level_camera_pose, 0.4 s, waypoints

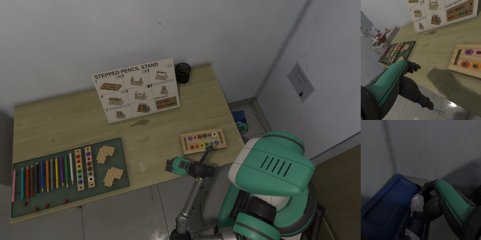R 474 1656 769, -2 85 52, 98 -9 17, 46, tips 16 15 125, 24 77 125, 6 76 125, -11 43 56, -22 42 51. L 13 1089 280, 0 100 0, 89 0 -45, 96, tips 15 12 123, 21 -106 124, 4 -106 125, -12 -107 122, -28 -104 102. Base. Camera 1937, 1 90 44, 100 -1 0
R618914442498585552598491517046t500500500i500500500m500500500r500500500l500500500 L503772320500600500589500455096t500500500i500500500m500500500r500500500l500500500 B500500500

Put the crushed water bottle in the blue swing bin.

R616919444505595531597488521031t501513499i499493499m500495499
